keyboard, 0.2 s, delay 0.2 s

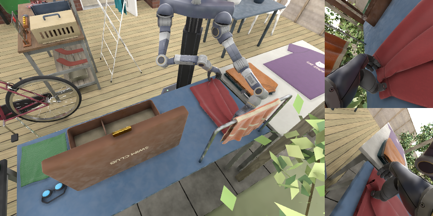R 440 968 1068, 19 96 -18, 89 -9 45, 52, tips 15 12 125, 21 80 125, 4 79 125, -12 79 122, -28 81 109. L 532 974 642, 4 97 -26, 89 9 46, 54, tips 15 -12 124, 21 -81 125, 4 -80 125, -13 -80 122, -28 -79 110. Base. Camera 1806, 2 79 61, 100 -2 0

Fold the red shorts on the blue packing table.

R> d2 w1 i1 l1 x1 L> d3 f1 w1 l1 x2
